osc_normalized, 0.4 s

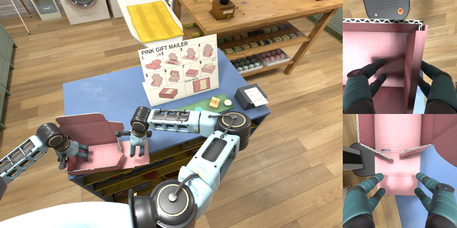R 394 -165 863, 3 24 -97, 99 -11 0, 66, tips 18 -41 131, 19 41 131, -19 40 131, -19 -41 131. L 431 99 816, 0 -2 -100, 12 99 -2, 60, tips 18 38 131, 19 -38 131, -19 -37 131, -19 38 131. Base. Camera 26 -212 1627, 53 -17 -83, -27 -96 2

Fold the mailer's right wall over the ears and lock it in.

[0.010, 0.264, -0.063, 0.000, 0.000, -0.028, -0.19, 0.000, 0.000, 0.000, 0.000, 0.000, 0.000, 0.000, 0.000, 0.000, 0.000, 0.000, 0.000, 0.005, -0.009, -0.005, 0.000, 0.000, 0.000, 0.21, 0.000, 0.000, 0.000, 0.000, 0.000, 0.000, 0.000, 0.000, 0.000, 0.000, 0.000, 0.000, 0.000, 0.000, 0.000]
